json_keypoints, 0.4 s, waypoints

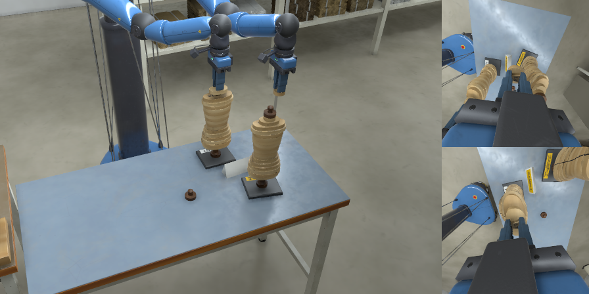R 585 182 340, 0 0 -100, 100 0 0, 17. L 719 353 370, 0 0 -100, 100 -2 0, 17. Base. Camera 1875 -408 1166, -71 34 -62, 41 91 3
{"right": {"points": [584.7, 182.2, 460.2, 566.7, 181.7, 340.1, 603.5, 181.6, 340.2]}, "left": {"points": [719.2, 352.9, 489.8, 737.8, 352.4, 369.8, 701.0, 353.1, 369.7]}, "base": [0.0, 0.0, 0.000]}

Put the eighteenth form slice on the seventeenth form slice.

{"right": {"points": [587.4, 178.4, 454.2, 576.8, 179.1, 334.2, 596.8, 179.0, 334.1]}, "left": {"points": [718.9, 352.9, 489.8, 729.3, 352.5, 369.9, 709.2, 352.9, 369.8]}}
